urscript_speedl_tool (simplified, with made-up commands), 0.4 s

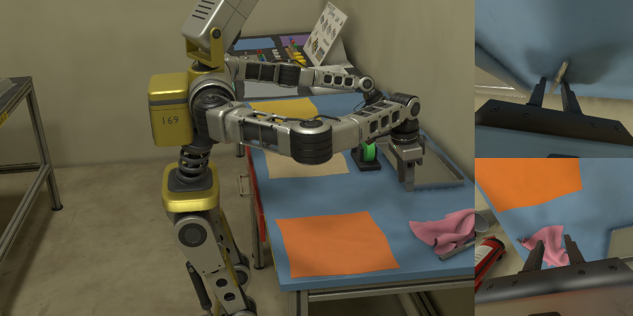R 388 692 1215, 10 99 1, -8 0 100, 40. L 536 817 1829, 58 79 -19, 31 0 95, 30. Base. Camera 1713, -3 44 90, 100 6 0

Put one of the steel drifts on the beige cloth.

right: speedl(in_tool([0.000, 0.000, 0.000, 0.00, 0.00, 0.00]), a=5)
right: rq_move(162)
left: speedl(in_tool([0.001, 0.002, 0.000, 0.00, 0.00, 0.00]), a=5)
left: rq_move(255)
set_base([0.000, 0.000, 0.000])
